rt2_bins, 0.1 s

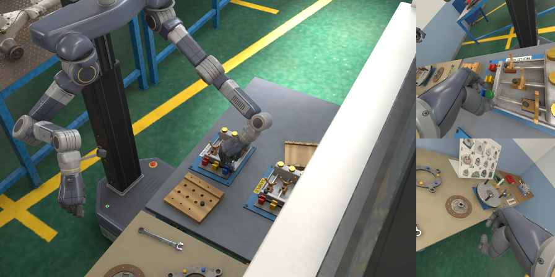R 356 -521 221, 0 0 -100, 67 -75 0, 10, tips 18 29 106, 18 65 108, 6 43 74, -10 40 66, -21 39 59. L 543 50 71, 0 0 -100, 70 71 0, 21, tips 15 -22 124, 15 -72 125, 7 -44 73, -10 -40 65, -22 -40 57. Base. Camera 1178 -912 1358, -43 56 -71, 80 60 -2

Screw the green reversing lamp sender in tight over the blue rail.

0 128 128 128 128 128 128 227 128 128 128 128 128 128 128 128 128 128 128 128 128 128 128 128 129 128 128 128 144 200 128 128 128 128 128 128 128 128 128 128 128 128 128 128 128 128 128 128
